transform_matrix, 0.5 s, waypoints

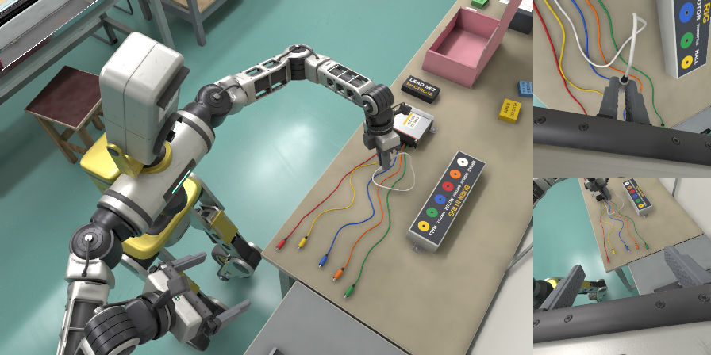R 363 -184 413, 25 78 -57, 95 -30 1, 110. L 481 378 125, 29 -13 -95, 72 -62 30, 11. Base. Camera 612 -349 1163, -32 44 -84, 86 50 -7
right matrix: 0.167 0.953 0.252 0.363 0.549 -0.302 0.779 -0.184 0.819 0.008 -0.574 0.413; gripper: 0.110
left matrix: 0.630 0.722 0.286 0.481 0.772 -0.622 -0.129 0.378 0.085 0.302 -0.949 0.125; gripper: 0.011
base: 0.000 0.000 0.000

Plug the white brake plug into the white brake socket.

left matrix: 0.717 0.380 0.585 0.579 0.454 -0.891 0.022 0.518 0.530 0.250 -0.811 0.132; gripper: 0.000
